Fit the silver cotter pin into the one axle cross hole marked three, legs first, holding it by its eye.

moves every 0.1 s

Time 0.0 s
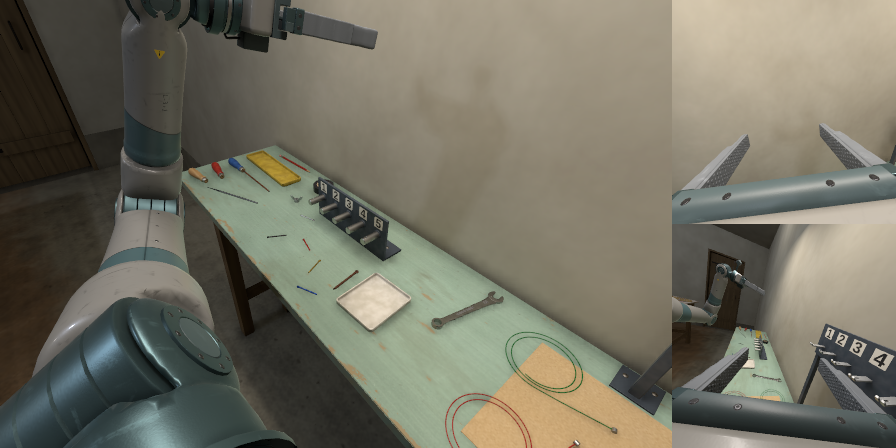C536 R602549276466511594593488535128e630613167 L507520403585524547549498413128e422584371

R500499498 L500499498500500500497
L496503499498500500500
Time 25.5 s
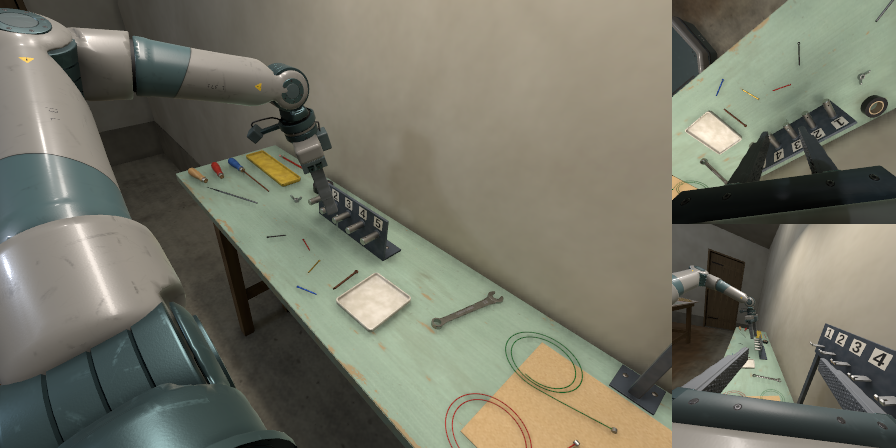C536 R602549275466511594593488535128e630613167 L497605413529595510477497597054e409522361

L492489495502499493500e487485484
L492489494502500492510e485488483
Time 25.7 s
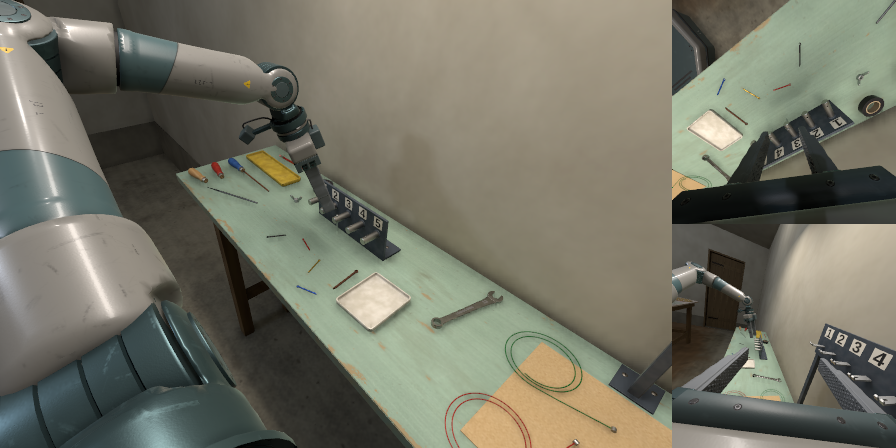C536 R602549276466511594593488535128e631613167 L496603413533594511477497597054e407519358

L488483488504501488500e479480472
L482478483505500485500e472474460
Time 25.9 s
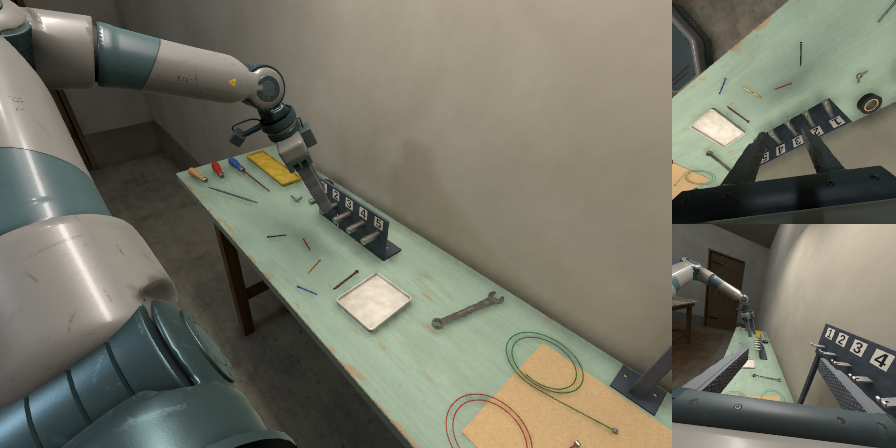C536 R602549276466511594593488535128e630613167 L494600410541590513477496597064e403516353

L480477482505500487500e474476460
L483483485503500491500e481486471
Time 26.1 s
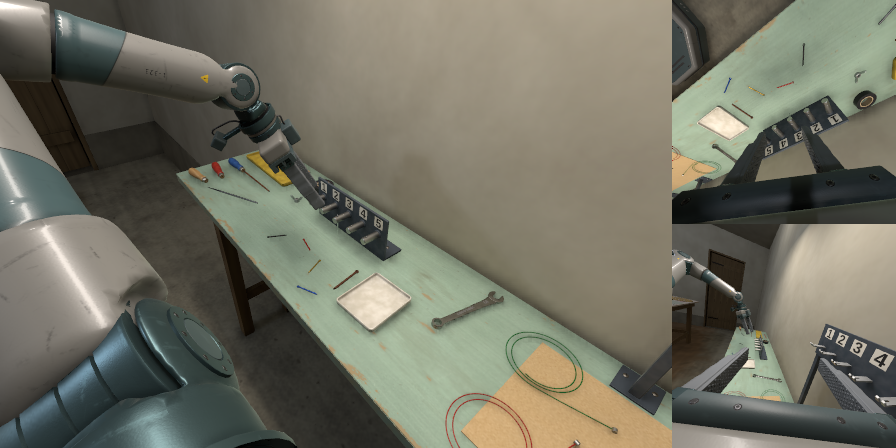C536 R602549275466511594593488535128e631613168 L490596408548586516476495597064e398510345

L490491491501500495500e489495485
Le495500495
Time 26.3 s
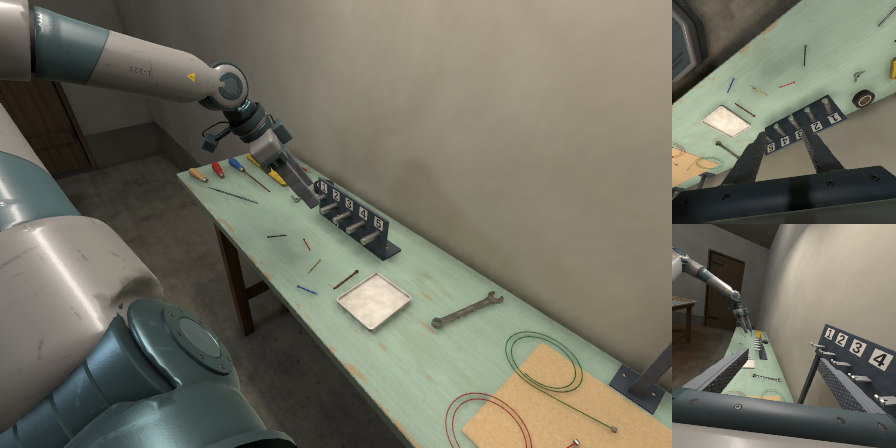C536 R602549276466511594593488535128e631613167 L489595406550585517476495597064e395509342

hold
hold
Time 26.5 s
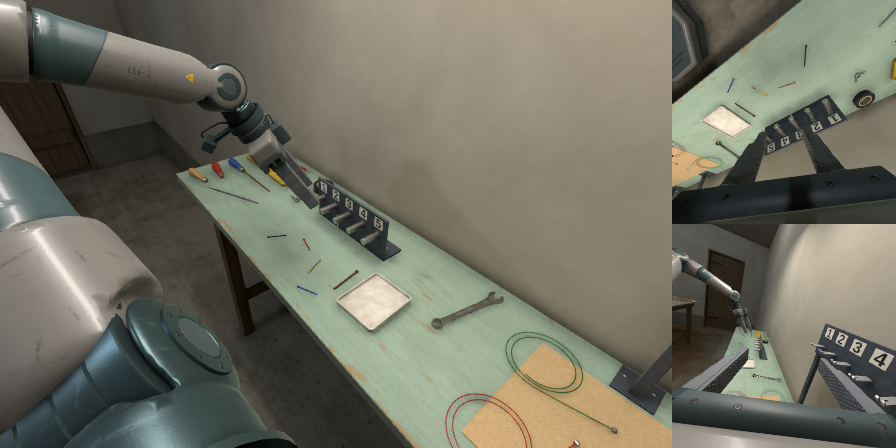C536 R602549276466511594593488535128e630613167 L489595406551585517476495597064e395509341

hold
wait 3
L501498498
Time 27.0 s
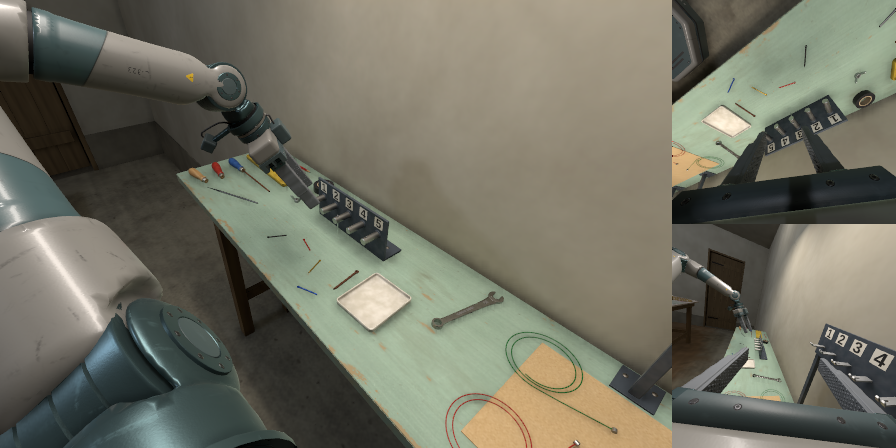C536 R602549276466511594593488535128e631613167 L489595406551585517476495597064e395509341

hold
hold
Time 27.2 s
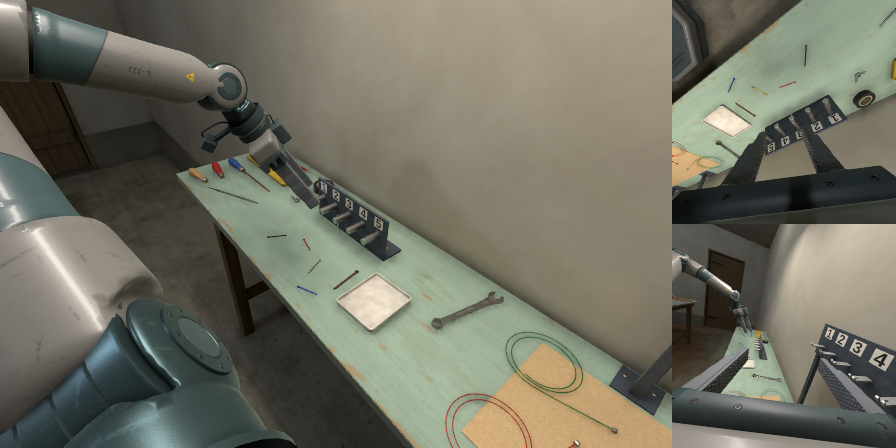C536 R602549276467511594593488535128e631613167 L489595406551585517476495597064e395509341

hold
hold
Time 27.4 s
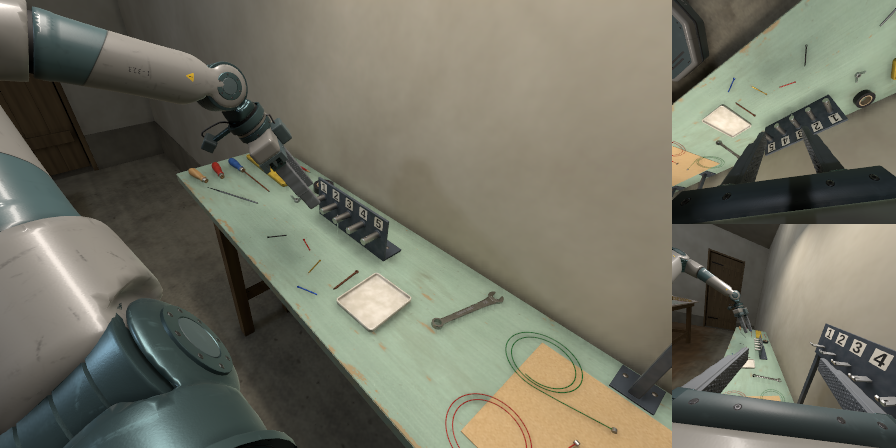C536 R602549276467511594593488535128e631613167 L489595406550585517476495597064e395509341

hold
hold
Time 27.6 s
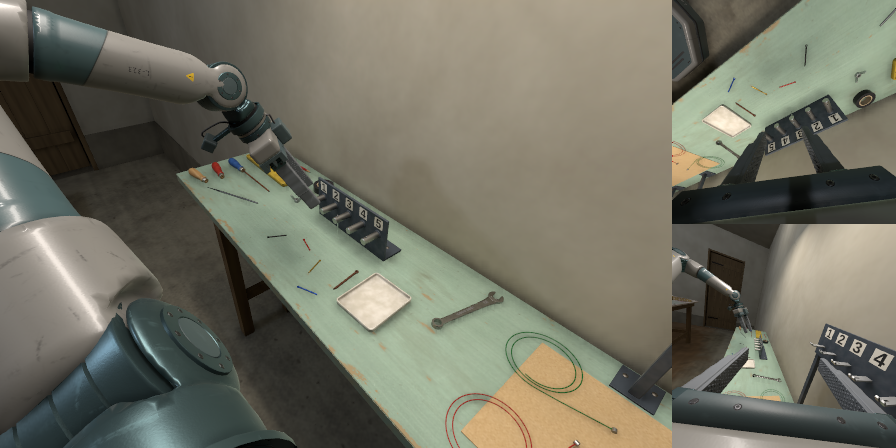C536 R602549276467511594593488535128e631613167 L489595406551585517476495597064e395509341

hold
hold
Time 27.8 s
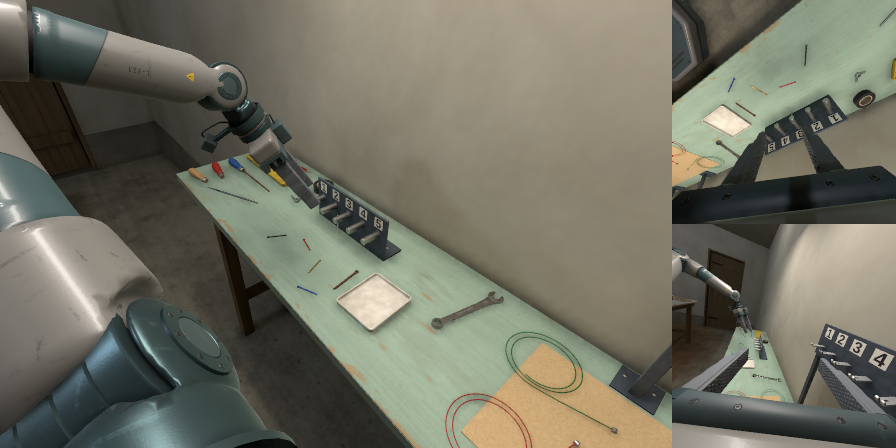C536 R602549276467511594593488535128e631613167 L489595406551585517476495597064e395509341

hold
hold
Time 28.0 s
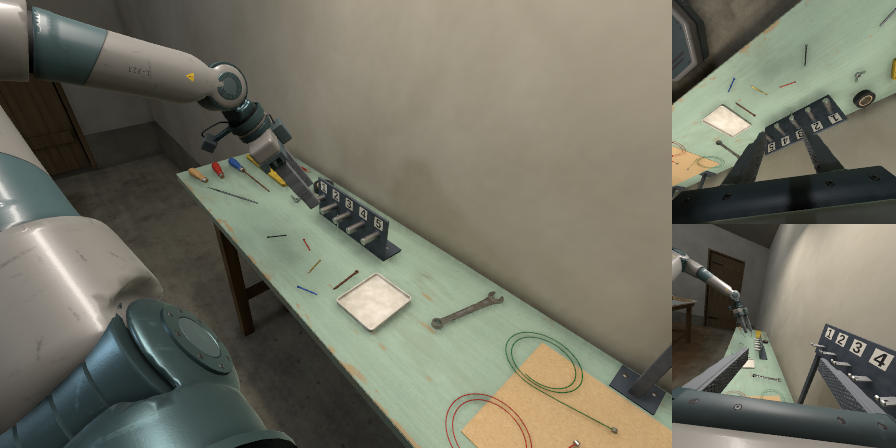C536 R602549276467511594593488535128e631613167 L489595406551585517476495597064e395509341

done
